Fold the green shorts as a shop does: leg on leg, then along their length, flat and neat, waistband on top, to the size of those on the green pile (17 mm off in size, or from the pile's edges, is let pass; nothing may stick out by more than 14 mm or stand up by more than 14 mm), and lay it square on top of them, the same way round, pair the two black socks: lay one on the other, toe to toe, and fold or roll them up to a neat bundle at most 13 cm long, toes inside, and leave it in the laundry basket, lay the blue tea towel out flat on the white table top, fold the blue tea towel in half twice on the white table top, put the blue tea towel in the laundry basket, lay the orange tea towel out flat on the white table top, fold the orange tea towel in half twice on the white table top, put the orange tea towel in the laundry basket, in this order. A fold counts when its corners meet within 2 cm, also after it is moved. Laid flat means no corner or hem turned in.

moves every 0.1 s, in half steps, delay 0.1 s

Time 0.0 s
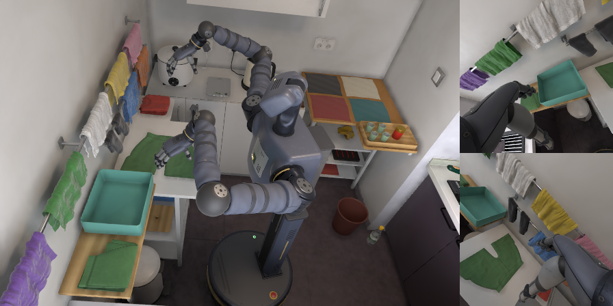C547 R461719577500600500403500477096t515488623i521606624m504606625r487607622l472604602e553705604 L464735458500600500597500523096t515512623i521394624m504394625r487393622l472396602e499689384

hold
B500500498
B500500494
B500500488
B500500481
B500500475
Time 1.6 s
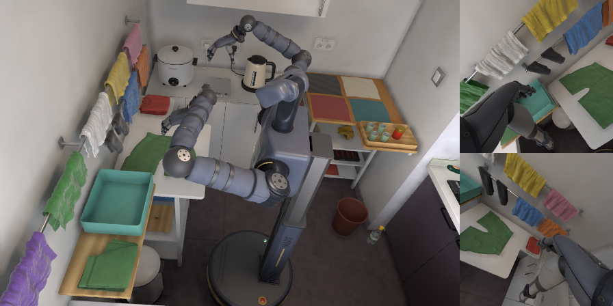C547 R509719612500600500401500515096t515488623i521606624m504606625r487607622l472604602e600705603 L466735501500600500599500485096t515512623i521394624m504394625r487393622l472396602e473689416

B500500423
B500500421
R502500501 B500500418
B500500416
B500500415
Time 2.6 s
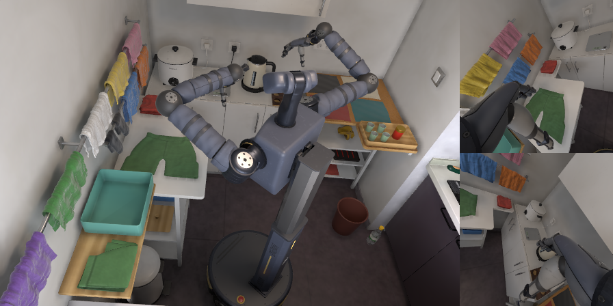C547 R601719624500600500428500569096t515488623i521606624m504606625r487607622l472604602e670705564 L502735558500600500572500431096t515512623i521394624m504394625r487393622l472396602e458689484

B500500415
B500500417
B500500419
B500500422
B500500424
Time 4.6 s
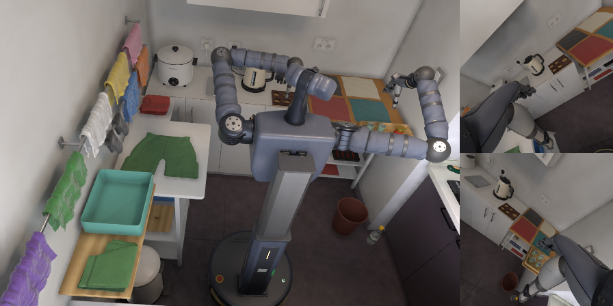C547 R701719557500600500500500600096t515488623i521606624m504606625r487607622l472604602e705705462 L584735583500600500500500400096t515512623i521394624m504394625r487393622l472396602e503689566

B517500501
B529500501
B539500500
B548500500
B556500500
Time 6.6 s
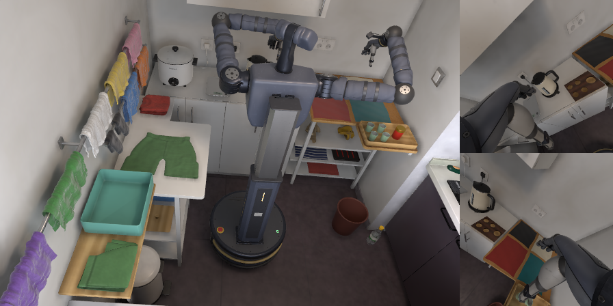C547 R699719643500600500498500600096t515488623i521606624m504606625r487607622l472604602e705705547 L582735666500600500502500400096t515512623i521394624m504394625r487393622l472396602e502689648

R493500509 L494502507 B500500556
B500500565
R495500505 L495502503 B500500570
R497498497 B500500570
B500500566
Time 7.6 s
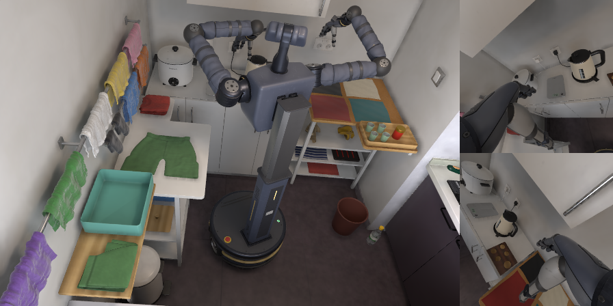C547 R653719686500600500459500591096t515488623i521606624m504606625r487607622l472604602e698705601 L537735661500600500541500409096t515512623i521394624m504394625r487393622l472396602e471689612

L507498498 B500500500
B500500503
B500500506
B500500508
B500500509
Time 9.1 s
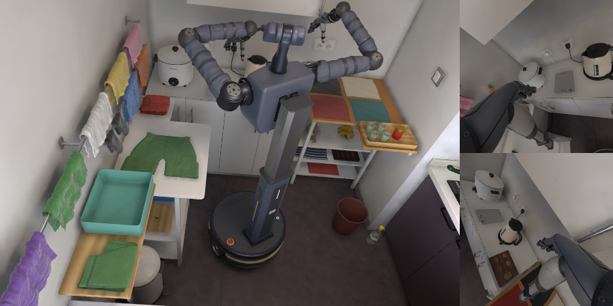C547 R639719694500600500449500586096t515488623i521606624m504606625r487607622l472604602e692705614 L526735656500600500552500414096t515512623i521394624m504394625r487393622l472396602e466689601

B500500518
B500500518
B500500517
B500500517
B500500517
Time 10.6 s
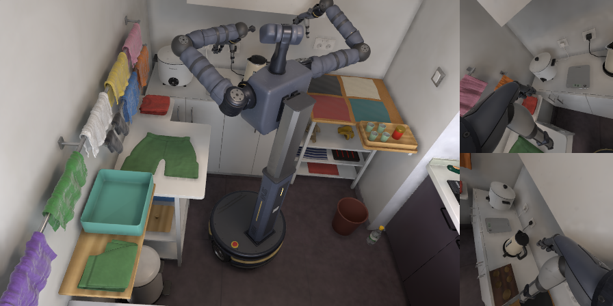C547 R617719703500600500436500577096t515488623i521606624m504606625r487607622l472604602e682705632 L511735648500600500564500423096t515512623i521394624m504394625r487393622l472396602e460689583

hold
B500500500
B500500501
hold
B500500502
B500500503
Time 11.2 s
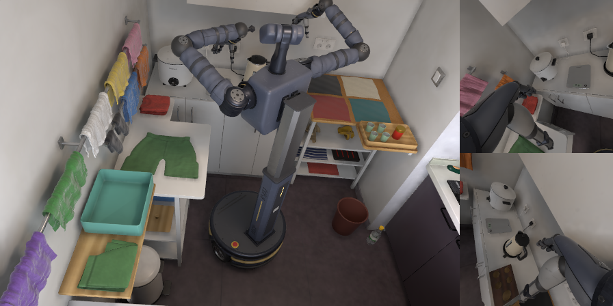C547 R616719703500600500436500577096t515488623i521606624m504606625r487607622l472604602e681705633 L511735648500600500564500424096t515512623i521394624m504394625r487393622l472396602e460689583

B500500504
B500500504
B500500505
B500500505
B500500505
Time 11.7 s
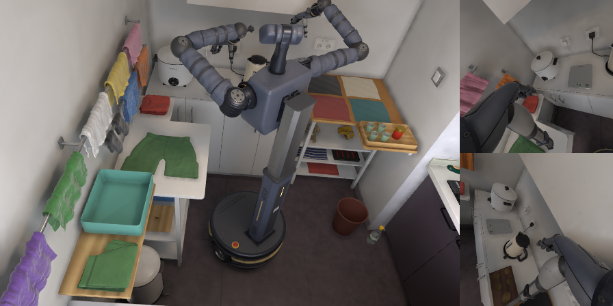C547 R614719704500600500435500576096t515488623i521606624m504606625r487607622l472604602e680705634 L509735647500600500566500425096t515512623i521394624m504394625r487393622l472396602e460689581

B500500506
B500500507
B500500507
B500500507
B500500507
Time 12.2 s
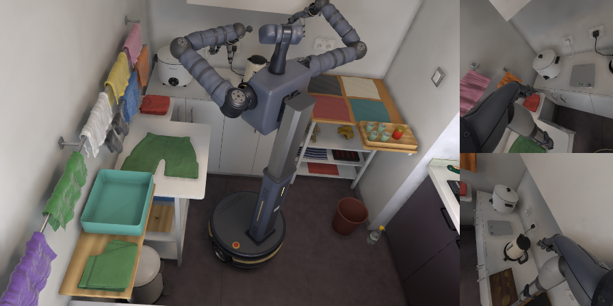C547 R611719704500600500433500574096t515488623i521606624m504606625r487607622l472604602e678705637 L507735645500600500567500426096t515512623i521394624m504394625r487393622l472396602e459689578

B500500508
B500500508
B500500509
B500500509
B500500509
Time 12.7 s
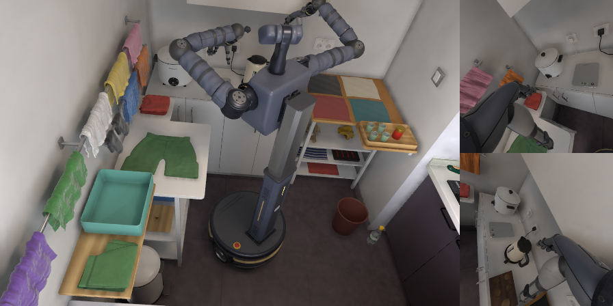C547 R606719705500600500431500572096t515488623i521606624m504606625r487607622l472604602e676705640 L505735643500600500569500428096t515512623i521394624m504394625r487393622l472396602e458689575

B500500509
B500500509
Rl499502499 B500500509
B500500509
B500500510
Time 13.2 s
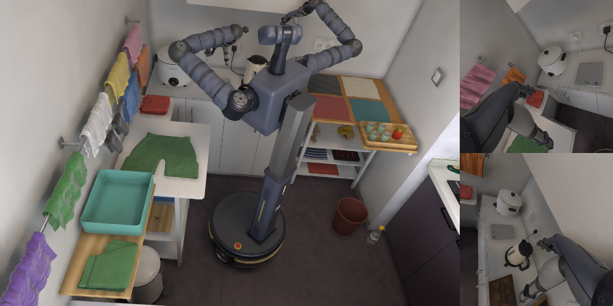C547 R602719705500600501429499570096t515488623i521606624m504606625r487607622l473603603e674705642 L502735640500600500572500430096t515512623i521394624m504394625r487393622l472396602e458689571

Rl499503498 B500500510
Rl498503498 B500500509
B500500509
B500500509
B500500508
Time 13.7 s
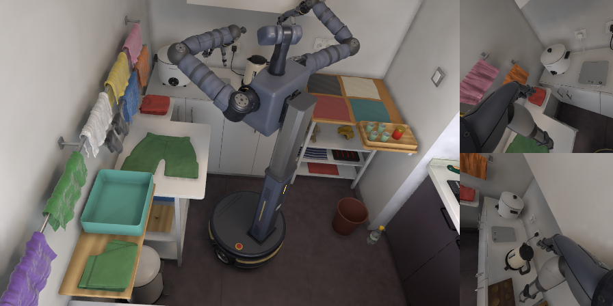C547 R597719706499600501426499568096t515488623i521606624m504606625r487607622l473601604e671705645 L499734638500600500574500433096t515512623i521394624m504394625r487393622l472396602e458689567

Rl497507496 B500500508
B500500508
Rl497506496 B500500508
Rl497506496 B501500507
Rl497506496 B501500507
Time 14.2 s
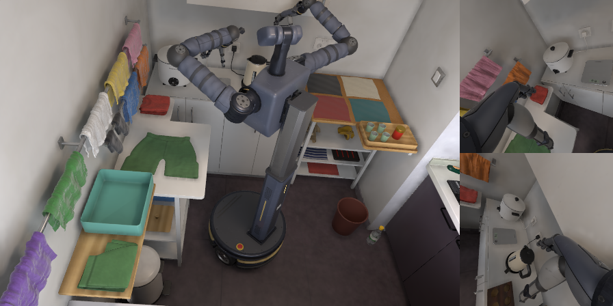C547 R593719706499600502425498566096t515488623i521606624m504606625r487607622l473603603e668705647 L497734635500600500576500435096t515512623i521394624m504394625r487393622l472396602e457689564

B500500506
B500500506
Rl496507495 B500500505
B500500505
Rl496508495 B500500504
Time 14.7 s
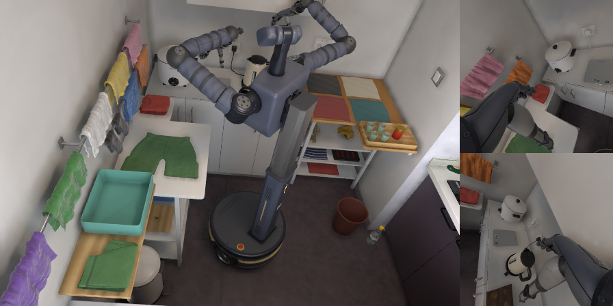C547 R589719706499600502424498564096t515488623i521606624m504606625r487607622l473603603e666705649 L496734633500600500577500437096t515512623i521394624m504394625r487393622l472396602e457689561

Rl496508495 B500500504
hold
Rl496507495 B500500502
B500500502
Rl496505496
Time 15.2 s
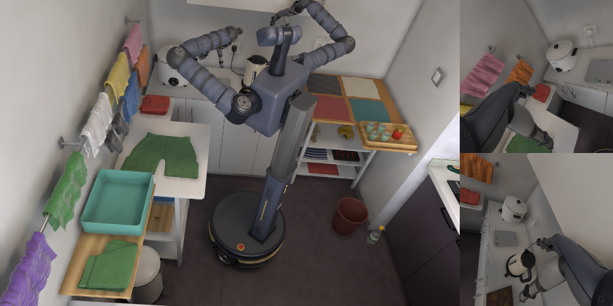C547 R588719706499600502423498564096t515488623i521606624m504606625r487607622l472606601e666705650 L495734633500600501578500438096t515512623i521394624m504394625r487393622l472396602e457689560

B500500501
Rl496505496 B500500506
B500500517
B500500532
R488500522 L491504510 B500500545
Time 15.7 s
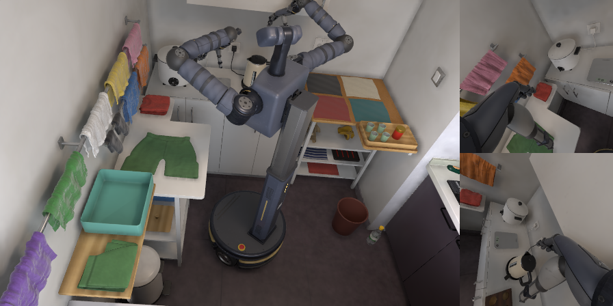C547 R583719706499600502421497561096t515488623i521606624m504606625r487607622l473603603e663705652 L493734630500600500580500440096t515512623i521394624m504394625r487393622l472396602e457689557

R485500523l495507495 B500500555
Rl495508494 B500500564
R490500520 L493504509 B500500570
Rl496506495 B500500575
B500500576
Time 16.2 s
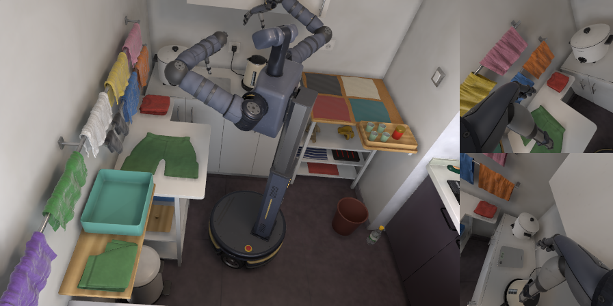C547 R547718707499600502409499541096t515488623i521606624m504606625r487607622l470608600e640705670 L477735611500600500592500460096t515512623i521394624m504394625r487393622l472396602e459689533

Rl501499500 B500500576
Rl502497502 B500500572
R502498494l502497502 B500500566
B500500558
Rl501500500 B500500548
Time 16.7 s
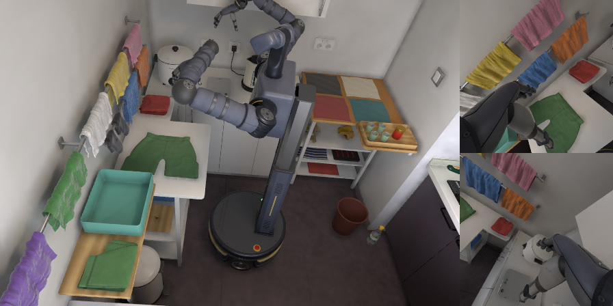C547 R508718694500600500401500515096t515488623i521606624m504606625r487607622l471605602e606705685 L465735583500600500599500485096t515512623i521394624m504394625r487393622l472396602e470689503

R503500505 B500500536
R503500503 B500500522
L504500501 B500500509
R506500502 L503500503
hold
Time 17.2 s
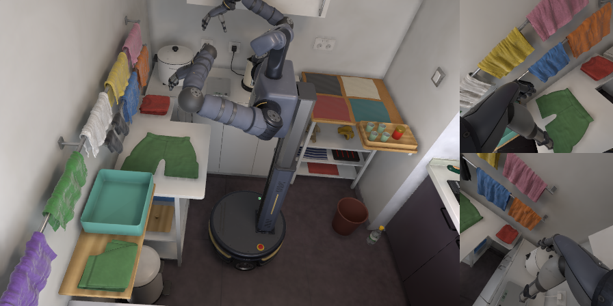C547 R495719688500600500400500505096t515488623i521606624m504606625r487607622l472605602e590705688 L464735573500600500600500495096t515512623i521394624m504394625r487393622l472396602e477689491

hold
hold
R499498498
hold
hold
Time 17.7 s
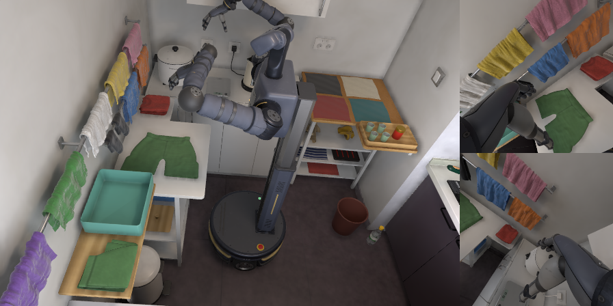C547 R496719688500600500400500505096t515488623i521606624m504606625r487607622l472605602e591705688 L464735574500600500600500495096t515512623i521394624m504394625r487393622l472396602e477689492

hold
R496508484t500504501i500496501m500496500r500496500l500497502 L502504492t500496501i500504501m500504500r500504500l500503502
R489518466t500511501i500488501m500488500r500488500l500491505 L504510485t500489501i500512501m500512500r500512500l500509505
R482530445t500513501i500487501m500488500r500488500 L507516473t500489501i500513501m500512500r500512500
R476538429t500513500i500489500m500488500r500488500l500491504 L510520465t500487500i500511500m500512500r500512500l501509504
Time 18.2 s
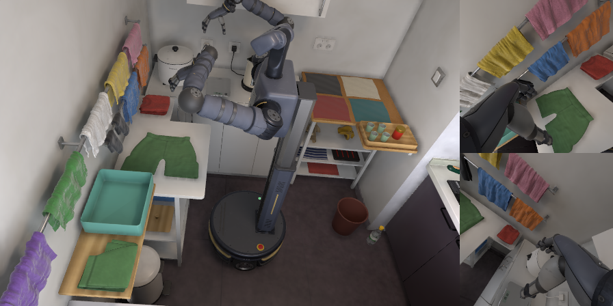C547 R495720685500600500400500505093t515493624i521600626m504601625r488601622l472601604e591705688 L464736573500600500600500495093t515507624i521400626m504399625r488398622l472399604e476690491

R474544422t500512500i500489500m500488500r500488500l500490503 L511526461t500489500i500511500m500512500r500512500l501510503
R474548422t500513500i500489500m500488500r500488500l500490502 L510530463t500488500i500511500m500512500r500512500l500510502
R473552424t500506500i500489500m500488500r500489500l500492501 L510534465t500488500i500511500m500512500r500512500l500507501
R475554425t500504500i500496500m500495500r500495500l500494500 L511536466i500502500m500501500r500505500l500504500
R475556427500498500500t500503500i500497500m500496500r500496500l500495500 L510538465500498500500t500499500i500502500m500502500r500502500l500503500
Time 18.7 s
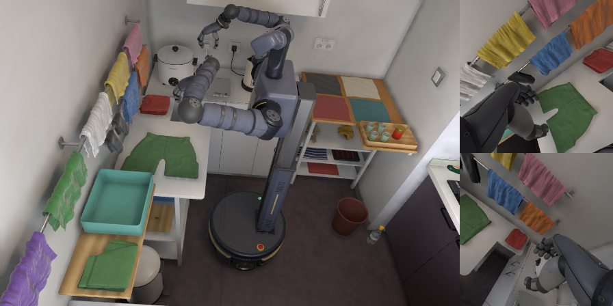C547 R487734664500600500400500506053t515512624i521579626m504580625r488580622l472584609e586705690 L467744562500600500600500495051t515486624i521421626m504420625r488420622l472415609e477694482

R475556427t500503500i500498500 L510540465t500498500i500503500m500502500r500502500l500504500
R476556429t499500500i500499500m500499500 L509544467t501487498i500510499m500507499r500502500l500503500
R477558432t500505499i500496499m500498499 L510546470t500497500i500502500m500501500e504518478
R477560433t500502500i500499500m500499500 L510548472t500502500m500501500
R478562436t500504500i500498500m500499500 L510548472i500496500m500499500
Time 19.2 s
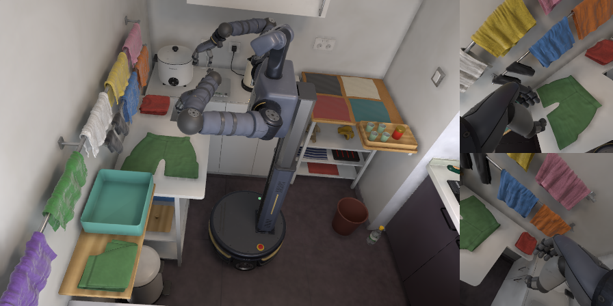C547 R481749644500600500400500505045t515516624i521576625m504577625r488578622l472580609e569712695 L470756553500600500600500495040t516479624i521425625m504423625r488422622l473420609e477700474

R480562438t500499500i500502500m500501500 L508550471
R478564438500498500500t500499500i500501500 L510552472
R477566440 L509554474
R479566442e428570482 L509556474500498500500
R482566443e436562478 L509558475
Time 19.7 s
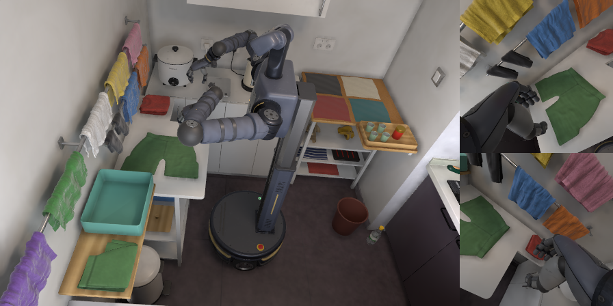C547 R475767628501600500400501504046t515516624i521577625m504578625r488578622l472580609e546731695 L473770546500600500600500496046t515483624i521423625m504423625r488422622l473420609e478708468

R484566446499500502500e445564472 L509558475
R483568448 L509558475
R485568450 L508558477e506532487
R485570450 L510560480e505534491
R484572452 L509562482
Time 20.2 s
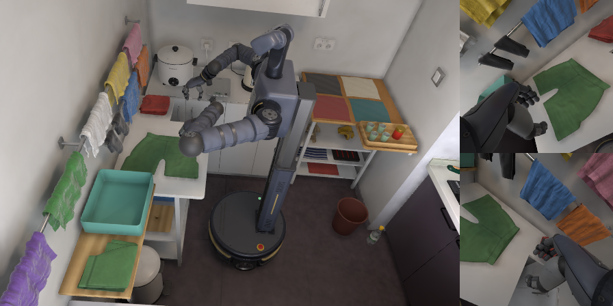C547 R471785614500600500400500504046t515516624i521577625m504578625r488578622l472580609e531749687 L475785540500600500600500496046t515483624i521423625m504423625r488422622l473420609e479718463

R486574455 L507566481
R485574458 L507570481e508542494
R486578459 L507576481e507542496
R488582459 L507580483e509546498
R488584461 L506584485e511552499
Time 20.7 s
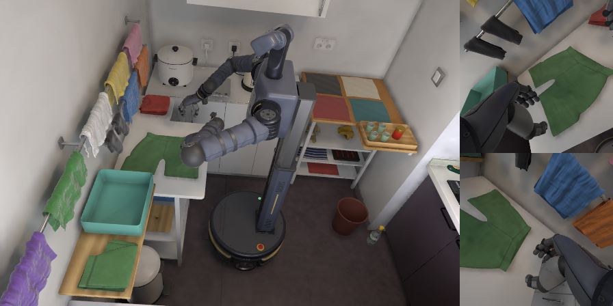C547 R467805602500600500400500504046t515516624i521577625m504578625r488578622l472580609e525764676 L477804535500600500600500496046t515483624i521423625m504423625r488422622l473420609e481729460

R487584465 L508586486e512554501
R488582468 L508586488e511552505
R490576470 L505582489
R492562477 L505566491e518548497
R496546484 L504546493e521542491
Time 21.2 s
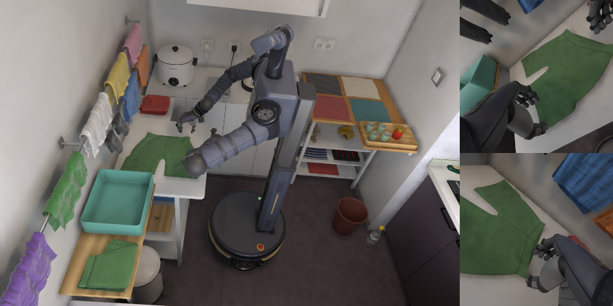C547 R464827593500600500400500504046t515516624i521577625m504578625r488578622l472580609e524775666 L479827532500600500600500496046t515483624i521423625m504423625r488422622l473420609e484743460

R498522493 L503524497e514526494
R501506498 Le507510498
hold
hold
R500514500 L500512500
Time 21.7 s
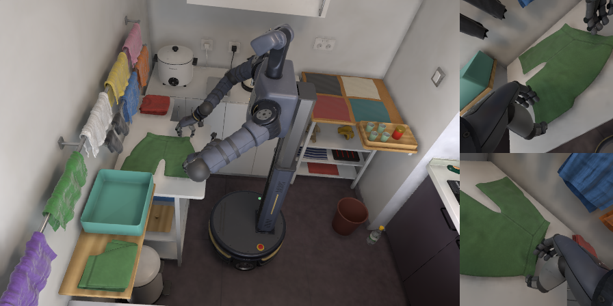C547 R463831592500600500400500504046t515516624i521577625m504578625r488578622l472580609e525778664 L479831531500600500600500496046t515483624i521423625m504423625r488422622l473420609e487748459

R500526500 L498526499
R502532501 L499532498
R501528502 L500528500
R499518502 L500518500
R500506500
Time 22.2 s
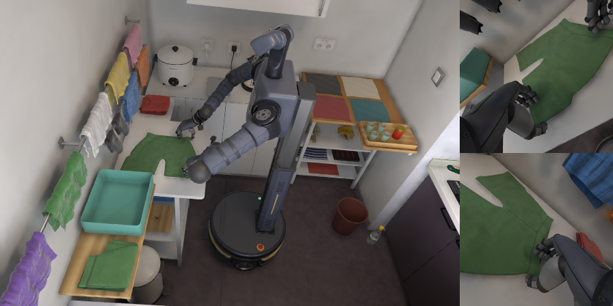C547 R463838592500600500400500504046t515516624i521577625m504578625r488578622l472580609e526779663 L479838531500600500600500496046t515483624i521423625m504423625r488422622l473420609e488752460

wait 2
R500500500
R500502500 L500502500
R500506500
R500506500
R500506500
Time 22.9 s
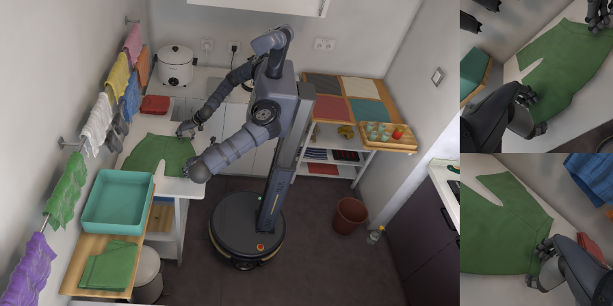C547 R463839592500600500400500504046t515516624i521577625m504578625r488578622l472580609e527780662 L479838531500600500600500496046t515483624i521423625m504423625r488422622l473420609e488752460

R500506500 L502502501
R502506501m500500501
R502508501i500501500 L500502500
hold
R502506501
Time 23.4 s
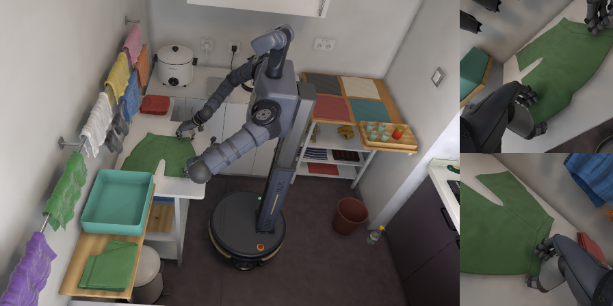C547 R463840592499600500400499504045t515516624i521577625m504577625r488578622l472580609e527780662 L479839531500600500600500496046t515483624i521423625m504423625r488422622l473420609e488753460

L498502499
hold
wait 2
Rt500505500i500496500m500495500r500495500l500495500 Lt500495500i500505500m500504500r500505500l500505500
hold
Ri500495500r500495500l500495500 Lt500495500i500505500m500504500r500505500l500504500
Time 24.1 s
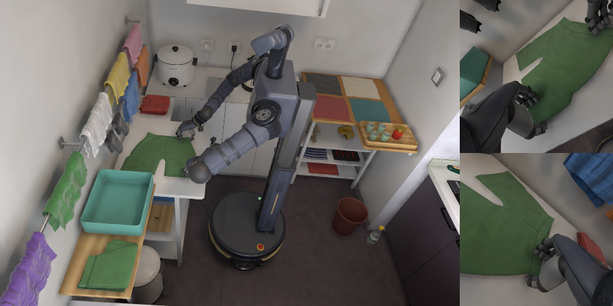C547 R463839592499600500400499504042t515519624i521575625m504576625r488575622l472577609e527780662 L479839531500600500600500496042t515481624i521425625m504425625r488425622l472423609e488753460

Rt500504500i500496500m500496500r500495500l500495500 Lt500496500i500504500m500504500r500505500l500505500
Ri500496500m500496500r500495500l500495500 Lt500496500i500504500m500504500r500505500
Rt500504500i500495500m500496500r500495500l500495500 L502502501i500504500m500504500r500505500l500505500
Rt500504500m500496500r500495500l500495500 Lt500496500i500505500m500504500r500505500l500505500
Rt500504500i500495500m500496500r500495500l500495500 L500502500t500496500i500505500m500504500r500505500l500505500
